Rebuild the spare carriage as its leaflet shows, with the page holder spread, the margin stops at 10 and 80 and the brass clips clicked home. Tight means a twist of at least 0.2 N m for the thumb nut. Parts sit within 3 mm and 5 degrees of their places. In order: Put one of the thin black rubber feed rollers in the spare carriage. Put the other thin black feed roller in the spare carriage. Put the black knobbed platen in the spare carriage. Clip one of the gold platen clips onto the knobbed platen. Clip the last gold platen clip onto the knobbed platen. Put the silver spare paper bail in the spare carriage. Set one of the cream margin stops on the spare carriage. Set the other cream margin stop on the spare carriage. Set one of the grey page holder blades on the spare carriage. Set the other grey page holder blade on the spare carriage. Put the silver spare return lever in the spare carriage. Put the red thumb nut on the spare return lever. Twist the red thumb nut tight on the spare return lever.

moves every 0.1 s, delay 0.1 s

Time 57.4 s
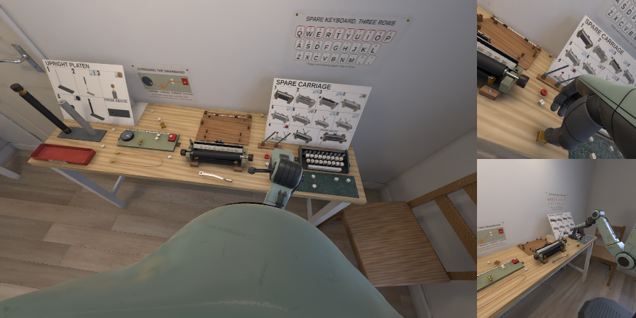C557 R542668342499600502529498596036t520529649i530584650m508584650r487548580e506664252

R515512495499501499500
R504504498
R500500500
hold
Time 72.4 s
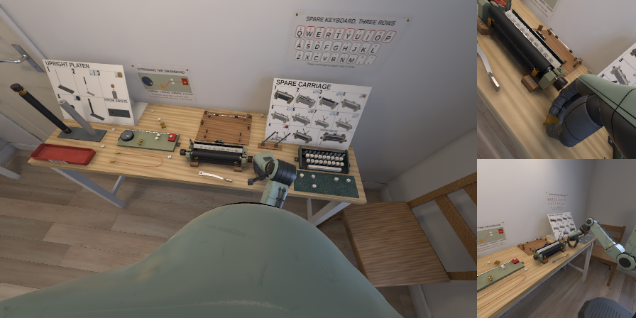C557 R525682350500600500483500598016t520538648i531573650m509573649r487549573e505664251

R500498500r500501497
R500486500
R500472500r500501497
R500462500
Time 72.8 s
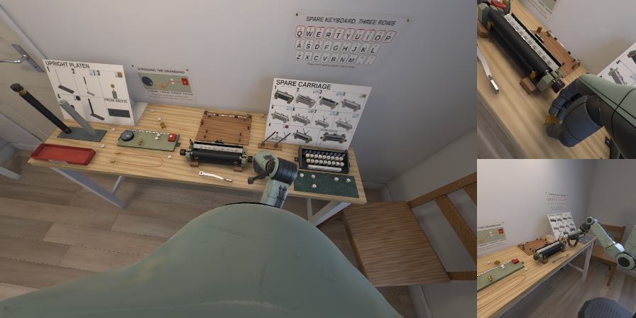C557 R525678350500600500483500598016t520538648i530573650m509573649r487550571e505664252

R498458502499502500500
R490465509499506500500r500501498
R481477517500509500500
R472489524500512500500
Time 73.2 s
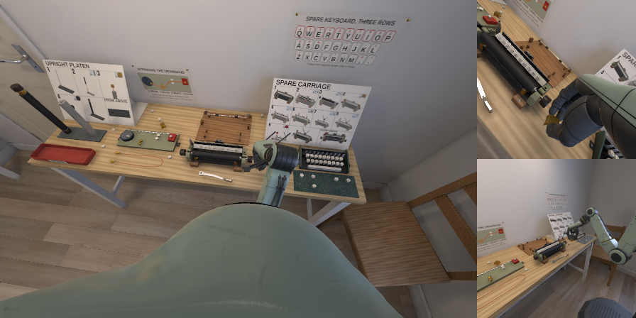C557 R521661354500600500491500600016t520538648i530573650m509573649r486551567e508663264

R468497528500514500500
R471504525500514500500
R478507519501511500500
R489505510501506500500
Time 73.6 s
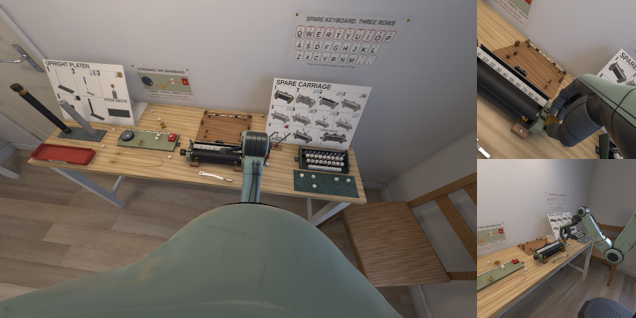C557 R509662364500600500511500599016t520538648i530573650m509573649r486551567e505662270

hold
hold
hold
R500506500501500502500
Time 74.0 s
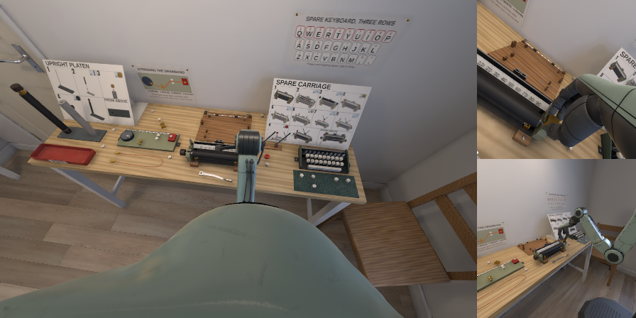C557 R508663365500600500513500599016t520538648i530573650m509573649r486551567e504662270

R500513501
R501515500500500501500
R501514500
R500514500
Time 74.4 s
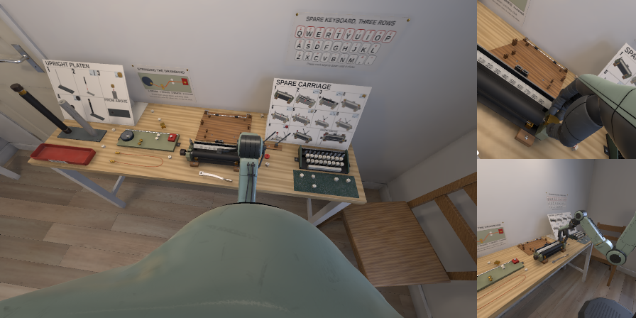C557 R508667366498600501513499599016t520538648i530572650m509573649r486551567e504662266

R500518500
R501518500
hold
hold
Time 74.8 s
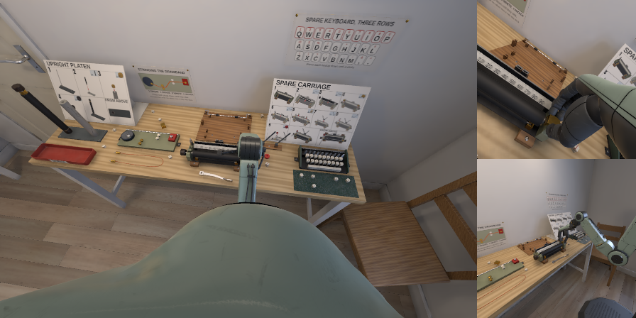C557 R508668367498600503513497599016t520536648i530571649m509571648r486551567e504663266

R500511499
R500506499
R500500499
R501496499
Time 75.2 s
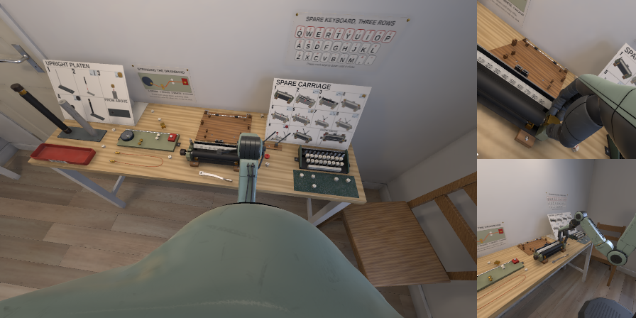C557 R508667366498600501513499599016t520537648i530572650m509572649r486551567e504662266

R501495499
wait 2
Rt501516495i499492497m499493497
R500496499t500499500i500499500m500499500
Ri500501500m500501500
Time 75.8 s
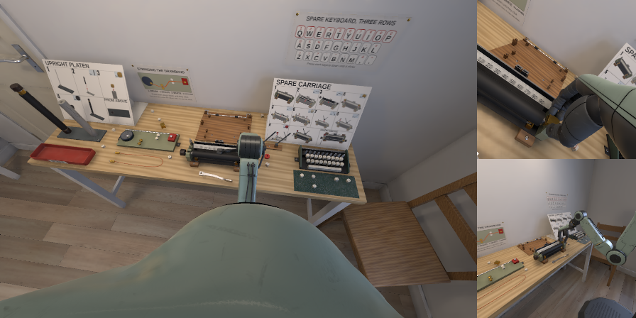C557 R508667365498600501513499599018t520536648i531573650m508573649r486551567e504662266

hold
Rt500500499i500500499m500500499
Rt500499500i500501500m500500499
Rt500495500i500505500m500505500r500500501
Rt500496501i500507500m500506500r500498506
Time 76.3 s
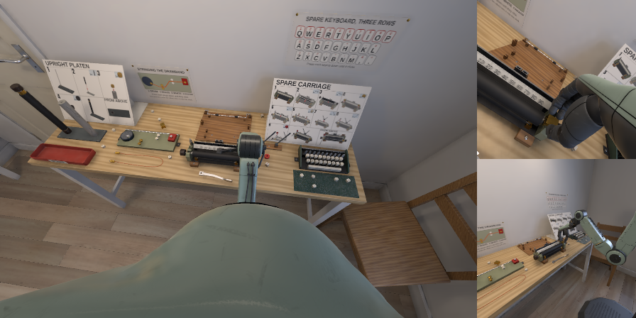C557 R508666365498600501513499599021t520535648i531575650m509575649r486551567e504662267

Ri500505500r500497508
Ri500502500r500497508
Rt500501500r500499507
Rt500501500
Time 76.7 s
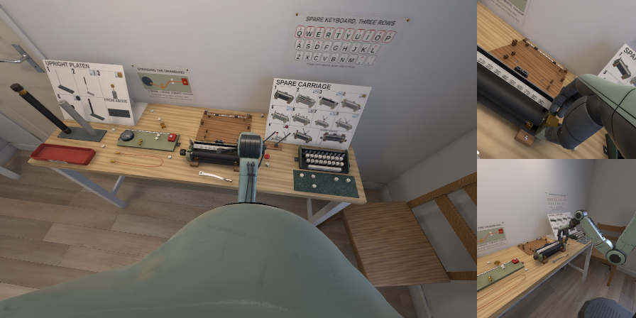C557 R508666365498600501513499599030t520531649i531580650m509580649r487548576e504662267

Rm499500501
Rr500500501
Rr500500501
R500496500
R500488500
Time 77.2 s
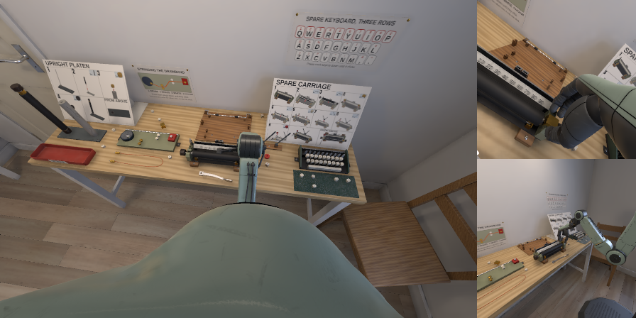C557 R508666365498600501513500599029t520532649i531580650m508581650r487548579e504662267

R500487500
hold
hold
hold
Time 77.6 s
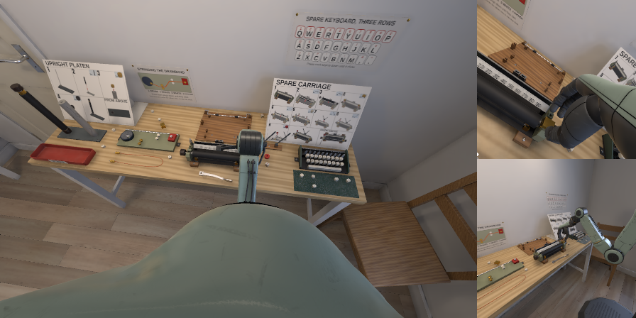C557 R508662365498600501513499599029t520532649i531580650m508581650r487548580e505662270

hold
R500497500
R500491500e500491501
R500483500e500482500
R500479500e500478500
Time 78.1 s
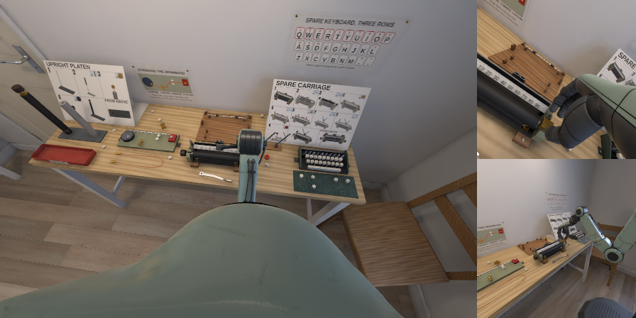C557 R508662365498600501513500599029t520532649i531580650m508581650r487548580e505662270

R500480500e500479500
R500485500e500483499
R500493500e500491499
hold
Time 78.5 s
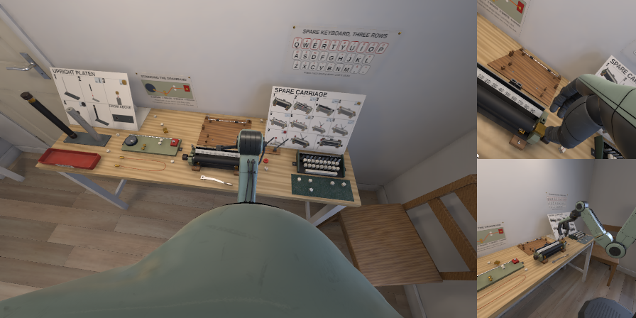C557 R508663365498600501513500599029t520532649i531580650m508581650r487548580e505662270

hold
hold
hold
B499500501
B498500506
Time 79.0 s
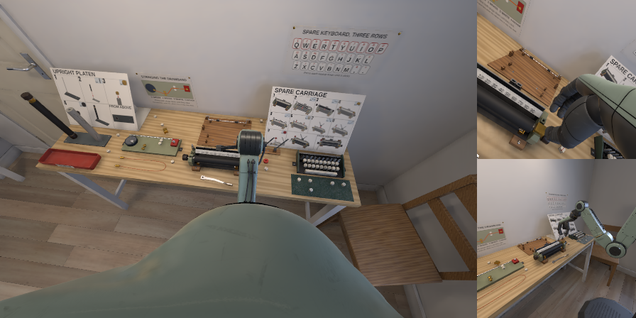C557 R508662365498600501513500599029t520532649i531580650m508581650r487548580e505662270

B495500513
B491500521
B488500528
R499499499 B486500534
